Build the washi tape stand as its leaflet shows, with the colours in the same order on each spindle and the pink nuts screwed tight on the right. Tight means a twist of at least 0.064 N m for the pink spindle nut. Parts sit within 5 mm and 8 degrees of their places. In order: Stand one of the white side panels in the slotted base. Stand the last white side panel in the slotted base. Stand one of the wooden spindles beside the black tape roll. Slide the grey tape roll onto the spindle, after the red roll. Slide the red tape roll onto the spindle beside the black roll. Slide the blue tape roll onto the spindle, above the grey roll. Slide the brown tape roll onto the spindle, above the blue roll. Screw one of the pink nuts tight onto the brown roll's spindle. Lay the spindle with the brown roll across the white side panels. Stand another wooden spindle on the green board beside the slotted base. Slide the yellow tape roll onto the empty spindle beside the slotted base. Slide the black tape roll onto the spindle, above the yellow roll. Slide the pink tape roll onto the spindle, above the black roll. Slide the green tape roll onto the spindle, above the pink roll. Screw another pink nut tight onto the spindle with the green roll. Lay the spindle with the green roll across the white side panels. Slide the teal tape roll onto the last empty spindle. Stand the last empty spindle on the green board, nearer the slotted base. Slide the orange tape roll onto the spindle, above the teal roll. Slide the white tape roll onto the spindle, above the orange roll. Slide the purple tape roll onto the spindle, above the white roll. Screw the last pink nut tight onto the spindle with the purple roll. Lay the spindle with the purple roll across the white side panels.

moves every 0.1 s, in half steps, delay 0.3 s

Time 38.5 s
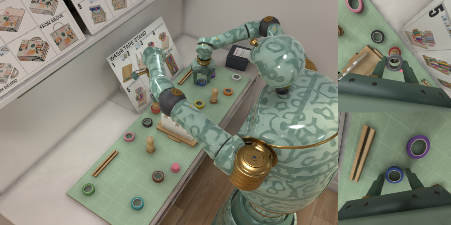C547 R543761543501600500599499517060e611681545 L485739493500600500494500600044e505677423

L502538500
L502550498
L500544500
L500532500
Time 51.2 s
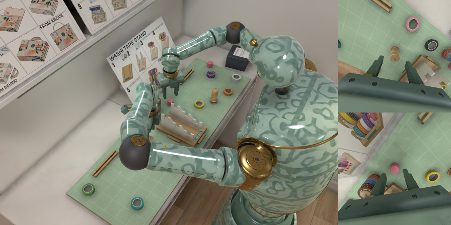C547 R503750506500600500594500534046e571677527 L481737438500600500524500597060e480668367

R502542500500516500500 L502534498
R500536498 L500524498
R500522498 L500512498
hold
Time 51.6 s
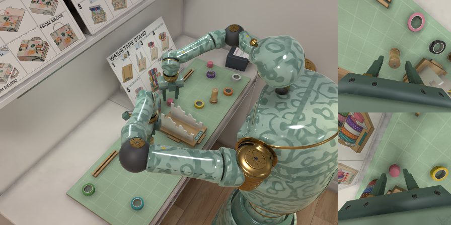C547 R503757506500600500598500518046e570681527 L481746438500600500524500597060e479673368

L502498500
R502498500
hold
hold
R500498500500500500460 L500500498500500500460
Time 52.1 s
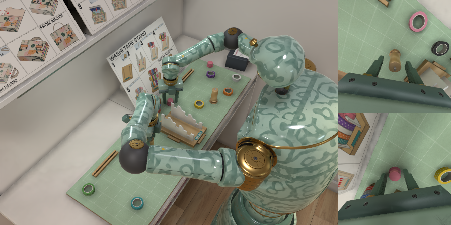C547 R503759506500600500598500518046e570683527 L481748438500600500525500597060e479674368

R502498500500500500460 L500500498500500500460
R502498498500500500460 L502498500500500500460
R500500498500500500490 L502498500500500500471
R500500500500500500490
R502498500500500500490
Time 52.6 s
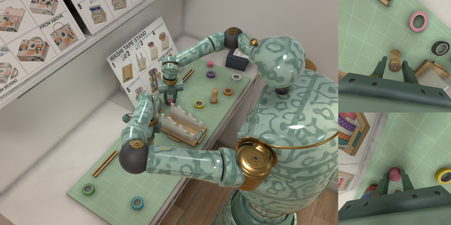C547 R503759506500600500598500518028e570683527 L481748438500600500525500597028e479674368

R500486498 L500492500
R500466498 L500480500
R493444495500492500500 L502472500
R481424491500480500500 L504470501
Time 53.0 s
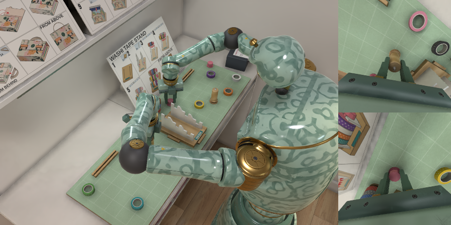C547 R503759506500600500598500518028e570682527 L481748438500600500525500597028e479674368

R468418484500466500500 L504476503500498500500
R454422476500454500500 L503480507500496500500
R442432470500444500500 L504488511500494500500
R435444466500436500500 L506498513500492500500
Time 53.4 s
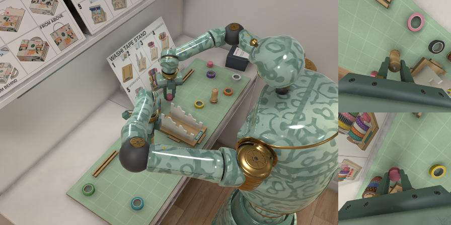C547 R500746504500600500596500528028e568674524 L482742438500600500524500597028e479670368

R442466470502440500500 L506502509500494500500
R457490478502454502500
R476504488500472502500
R491504494
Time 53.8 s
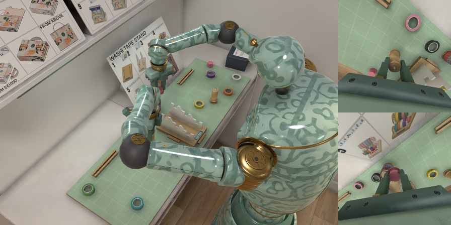C547 R488733498501600500575500566028e557669511 L483741440500600500520500598028e479670371

hold
hold
hold
R514506488
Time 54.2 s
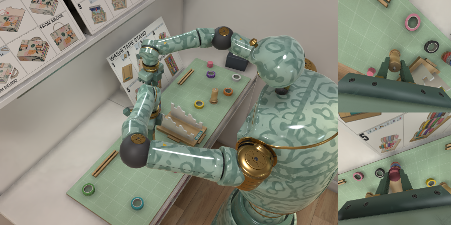C547 R483733495500600500562500578028e554670507 L483741441500600500519500598028e479670371

R526512478
R521514483
R509516494
R502518498 L500500500
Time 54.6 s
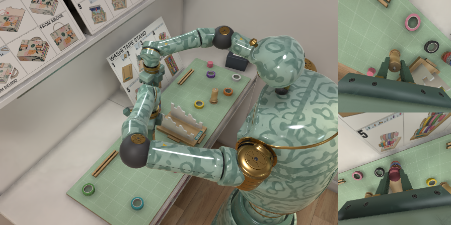C547 R485734493500600500562500578028e556670509 L483741441500600500519500598028e479670370

R500518500
R502516500
R502514500
hold
